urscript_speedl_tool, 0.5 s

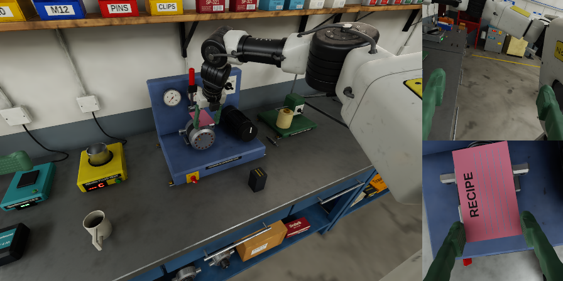R -19 429 664, -14 94 32, 92 0 40, 75. L -271 199 139, 97 9 24, 25 -8 -97, 124. Camera 589, 0 62 78, 100 0 0

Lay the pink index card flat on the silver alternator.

speedl(in_tool([0.018, -0.012, 0.008, 0.00, 0.00, 0.00]), a=5) # right
rq_move(106) # right
speedl(in_tool([0.000, 0.000, 0.000, 0.00, 0.00, 0.00]), a=5) # left
rq_move(0) # left
